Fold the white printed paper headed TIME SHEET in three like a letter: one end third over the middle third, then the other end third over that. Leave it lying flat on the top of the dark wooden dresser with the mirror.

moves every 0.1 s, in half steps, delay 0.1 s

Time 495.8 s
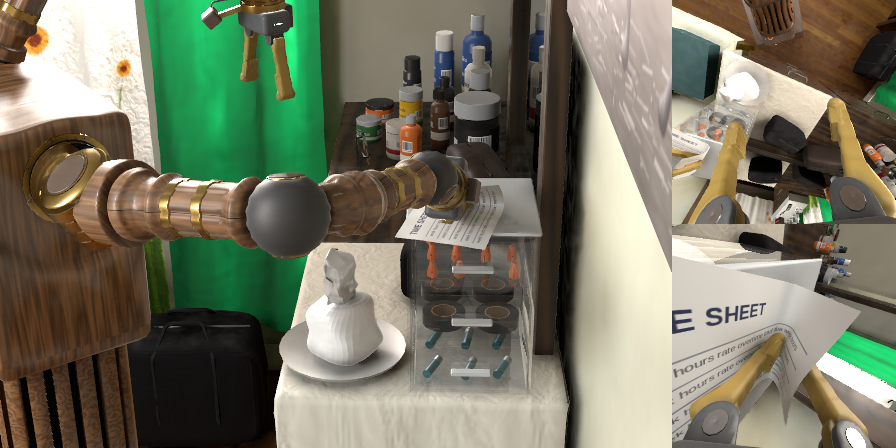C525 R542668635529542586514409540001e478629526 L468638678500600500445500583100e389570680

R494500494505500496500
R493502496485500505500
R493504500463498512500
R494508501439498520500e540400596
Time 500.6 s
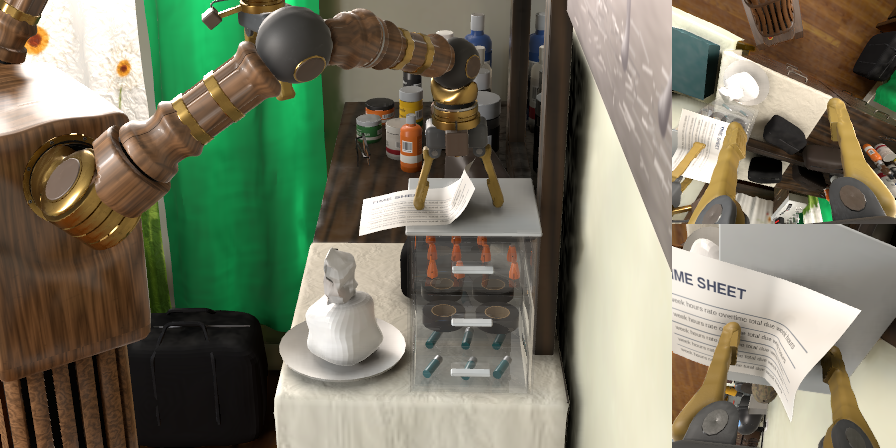C525 R540670633504600500600496493100e479592582 L468638678500600500445500583100e389570680

R496498495501500496500
R495496497500500486500
R495494497499500473500
R492490497495500461500e481478526
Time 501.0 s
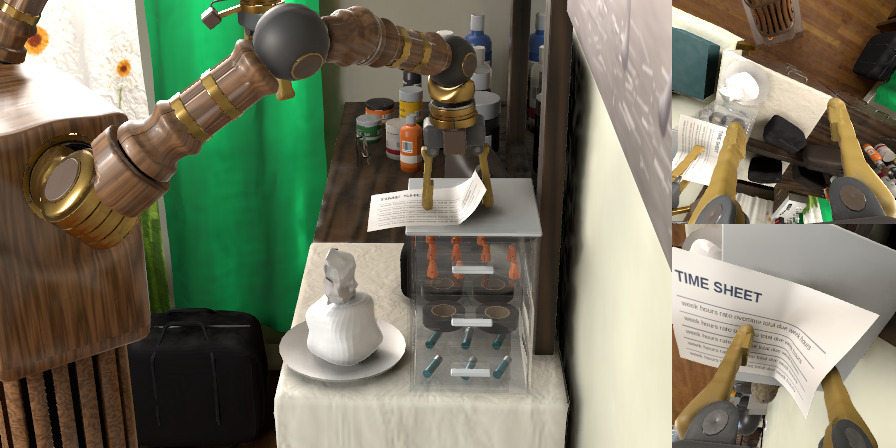C525 R540669633509600500599491493072e477589581 L468638678500600500445500583100e389570680

R489490498495500453500e471468533
R488494500496500452500e463468545
R487498498498500456500e458470563
R489504498499500468500
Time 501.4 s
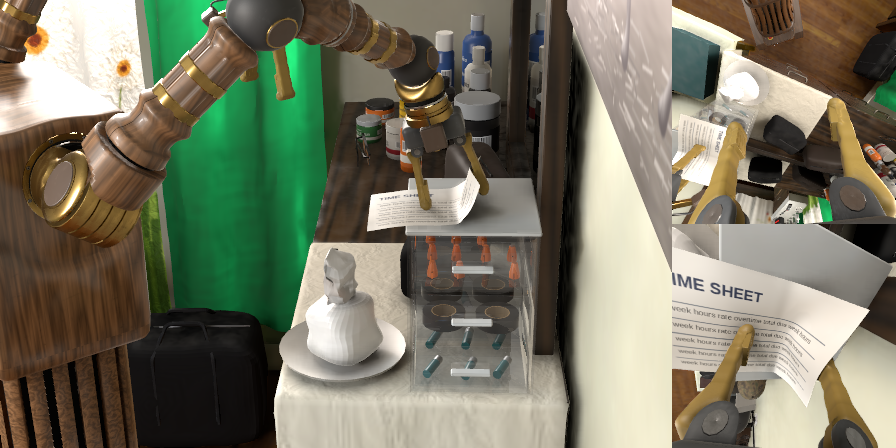C525 R538666633537593498593463493071e468579583 L468638678500600500445500583100e389570680

hold
hold
R498514496
hold
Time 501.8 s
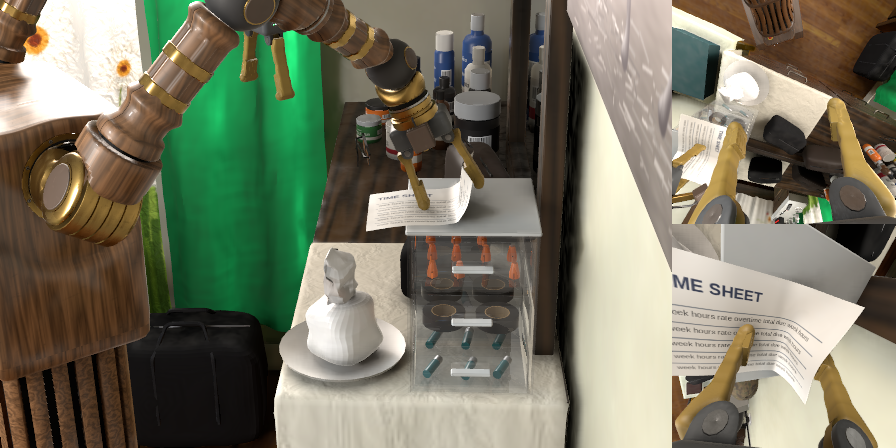C525 R538666633540592498591460493071e464576586 L468638678500600500445500583100e389570680

hold
hold
R498514496498500499490
R498514496498500499490
R498514496498500499490
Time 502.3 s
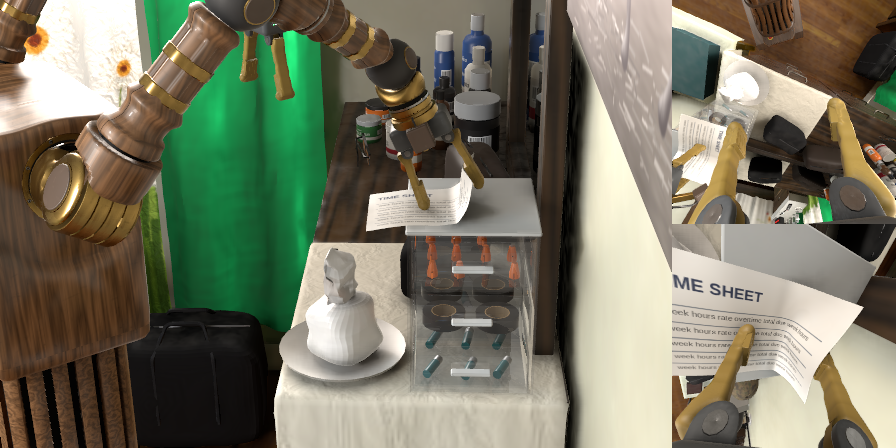C525 R537666633540592498592460493061e464576586 L468638678500600500445500583100e389570680

R501510496499500497490
R501510496499500497490
R501506496499500497495
hold
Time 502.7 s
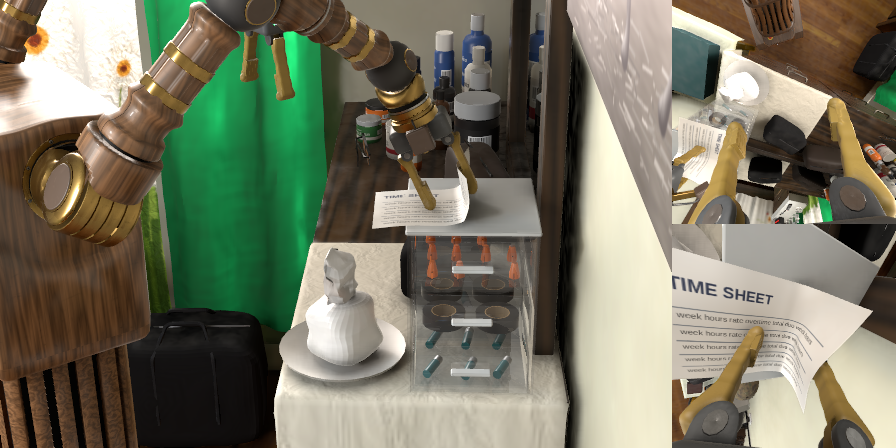C525 R538667633540592498591460493046e464576586 L468638678500600500445500583100e389570680

hold
R498506496
hold
hold
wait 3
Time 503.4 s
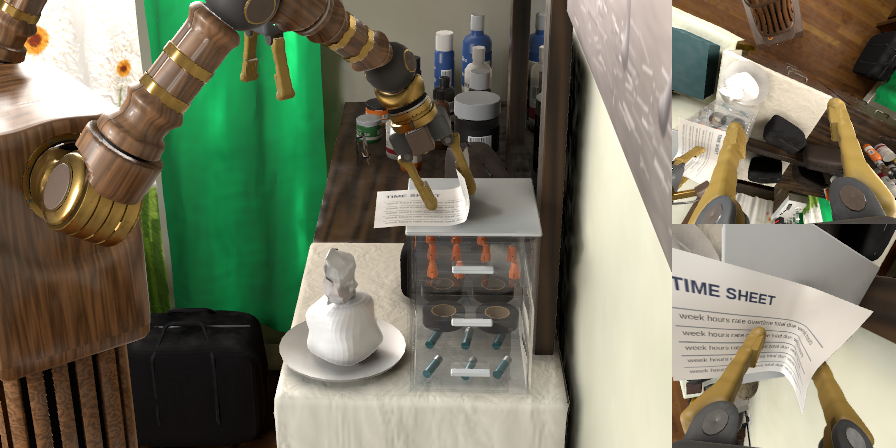C525 R538667633540591498591460493045e464576587 L468638678500600500445500583100e389570680

hold
hold
hold
hold
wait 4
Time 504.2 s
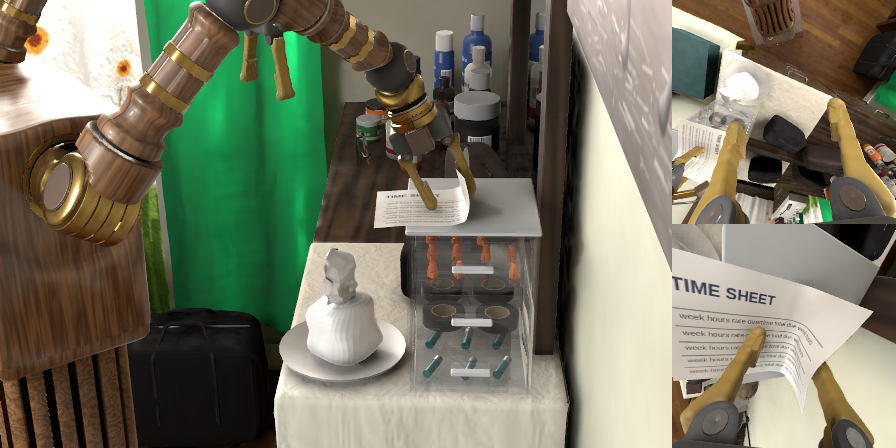C525 R538667633540591498591459493045e464576587 L468638678500600500445500583100e389570680

hold
hold
hold
hold
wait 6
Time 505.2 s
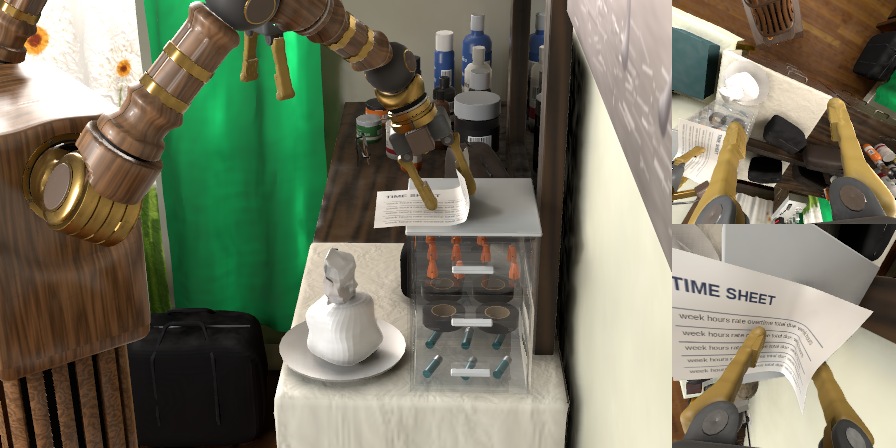C525 R538667633540591498591459493045e464576587 L468638678500600500445500583100e389570680

hold
hold
hold
hold
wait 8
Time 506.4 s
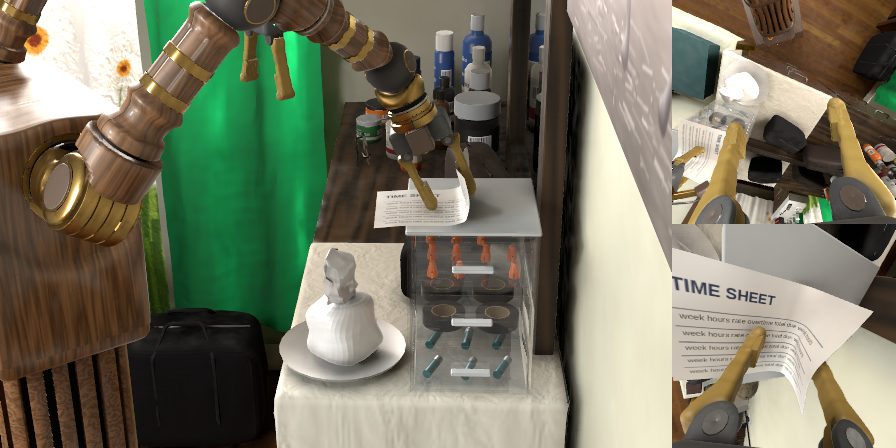C525 R538667633540591498591459493045e464576587 L468638678500600500445500583100e389570680

hold
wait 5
R497508498499500494500
R495512497499500487500
R492514497498500484500e498514558
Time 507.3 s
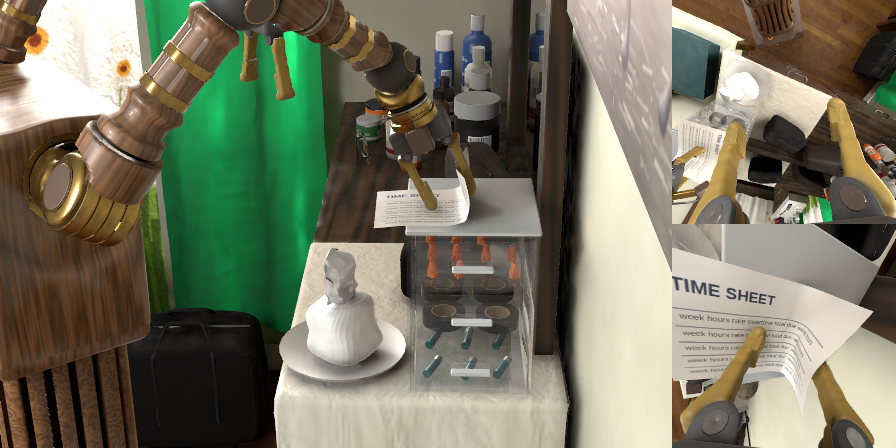C525 R537667633543590497590457493045e463576588 L468638678500600500445500583100e389570680

hold
hold
R498516496
hold
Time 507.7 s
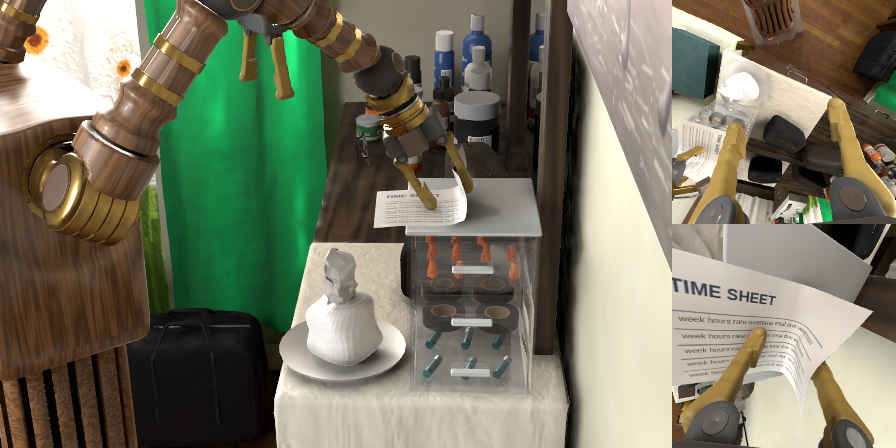C525 R537666633547588497588453494044e460574591 L468638678500600500445500583100e389570680

hold
R498516496498500499490
R498516496498500499490
R498516496498500499490e526530534
R502510497499500497490
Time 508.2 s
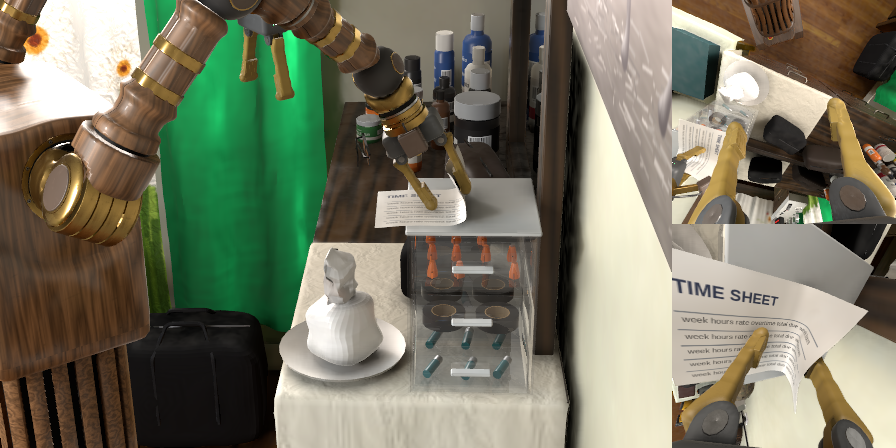C525 R537667633547588497588453494033e459574592 L468638678500600500445500583100e389570680

hold
hold
hold
R498506496500500500500
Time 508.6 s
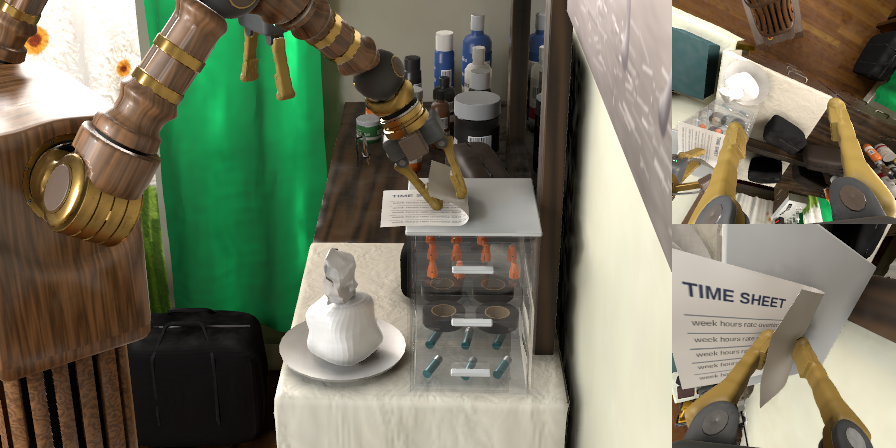C525 R537668633547588497588453494023e459574593 L468638678500600500445500583100e389570680

hold
hold
hold
hold
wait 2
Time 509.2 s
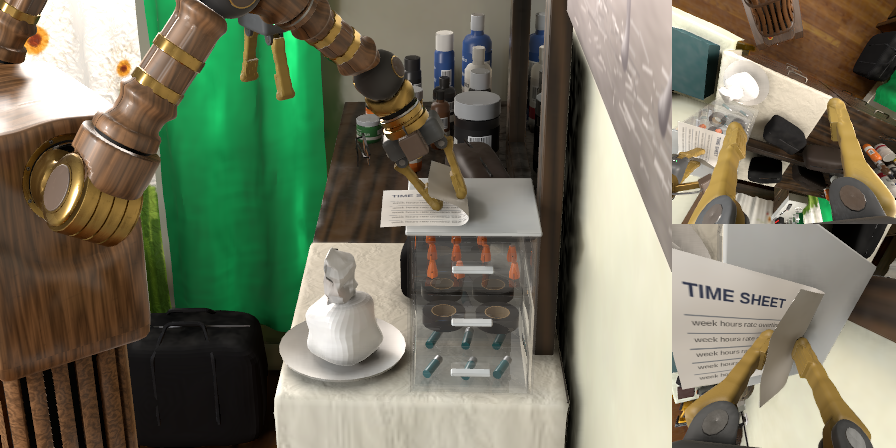C525 R537668633547588497588453494023e459574593 L468638678500600500445500583100e389570680

hold
hold
hold
hold
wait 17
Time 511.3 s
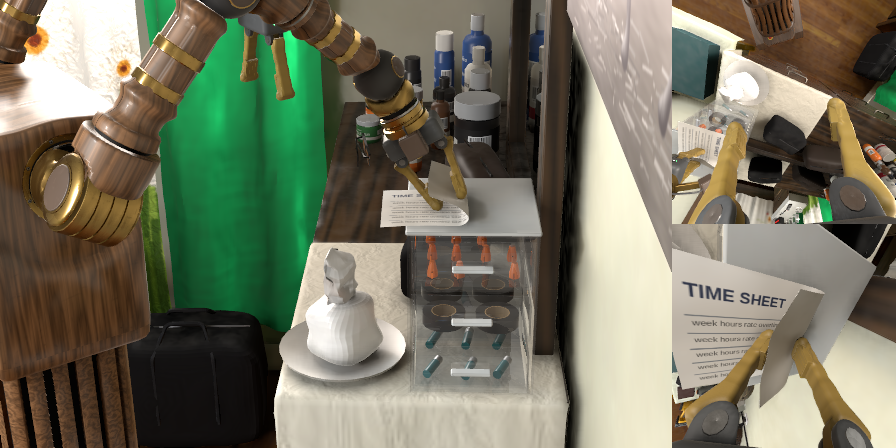C525 R537668633547588497588453494023e459574593 L468638678500600500445500583100e389570680

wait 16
R498506496499500502500
R497506498499500504500e535532516
R492508497502500516500e552540501
R489510498503500528500
